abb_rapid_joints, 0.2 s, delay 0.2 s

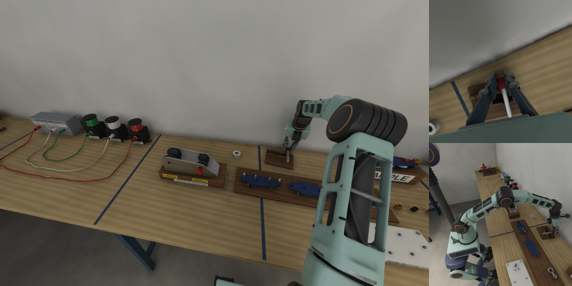R joints 18 53 16 65 -17 49 9, 724 -111 41, 25 -4 -97, -14 -99 1, 20. Torso joints 268. Base. Camera 4 152 615, 76 15 -64, 20 -98 0
MoveAbsJ [17.6,52.6,16.2,65.4,-17.4,49.2,8.6], vmax, fine, tool0;
g_MoveTo 20.1;
Set_torso [268.5];
Set_base [0.0,0.0,0.0];

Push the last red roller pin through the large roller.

MoveAbsJ [17.6,52.3,16.3,65.3,-17.3,49.6,8.6], vmax, fine, tool0;
g_MoveTo 1.1;
Set_base [0.1,0.0,0.0];
